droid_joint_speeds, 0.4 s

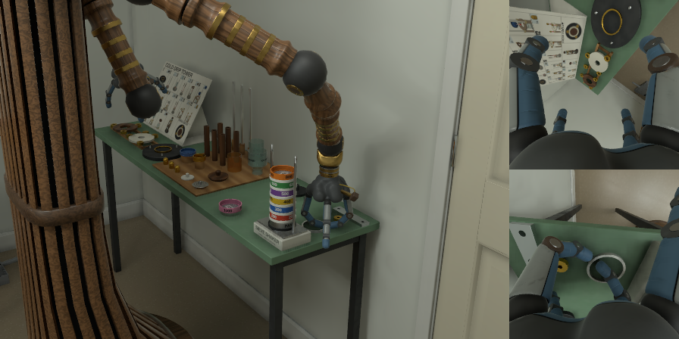R joints 46 65 -128 74 70 -49 -97, 627 -316 4, 0 0 -100, -77 63 0, 16, tips 0 -18 163, 146 0 158, 0 18 163, -145 0 159. L joints -64 31 132 132 -5 -78 -10, 395 581 246, 39 42 -82, -23 -82 -53, 195, tips 0 110 179, 110 0 179, 0 -110 179, -110 0 179. Torso joints 535. Base. Camera -574 -1757 951, 50 78 -37, 84 -54 0

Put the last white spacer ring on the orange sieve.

[-0.02, -0.03, 0.01, -0.06, 0.00, 0.02, -0.03, 1.00, 0.000, 0.016, 0.000, 0.000, 0.000, 0.000, 0.000, -0.014, 0.001, 0.000, 0.000, 0.000, 0.00, 0.00, 0.00, 0.00, 0.00, 0.00, 0.00, 0.00, 0.000, 0.000, 0.000, 0.000, 0.000, 0.000, 0.000, 0.000, 0.000, 0.000, 0.000, 0.000, 0.000, 0.000, 0.000, 0.000]
